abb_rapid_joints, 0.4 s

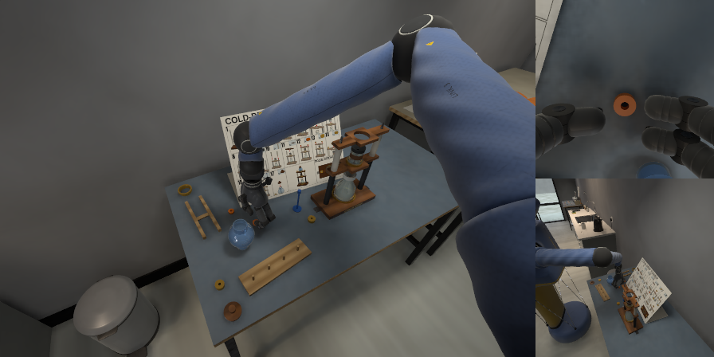R joints 100 21 -126 104 -57 2 -42, 707 -73 32, -1 -1 -100, -85 -53 2, 32, tips 0 -28 158, 15 26 160, -15 26 160. Torso joints 673. Base. Head -10 43. Camera 140 -19 774, 71 -13 -69, -18 -98 0
MoveAbsJ [99.6,21.3,-125.7,104.0,-57.4,1.8,-42.0], vmax, fine, tool0;
g_MoveTo 31.7;
Set_thumb [0.0,-28.2,158.4];
Set_index [15.2,25.7,160.0];
Set_middle [-15.2,26.2,159.9];
Set_torso [673.3];
Set_base [0.0,0.0,0.0];
Set_head [-10.2,43.1];

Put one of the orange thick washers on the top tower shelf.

MoveAbsJ [99.1,21.6,-125.8,103.9,-56.7,1.0,-42.7], vmax, fine, tool0;
g_MoveTo 31.3;
Set_thumb [0.0,-27.7,158.2];
Set_index [15.2,25.9,160.0];
Set_middle [-15.2,26.8,160.1];
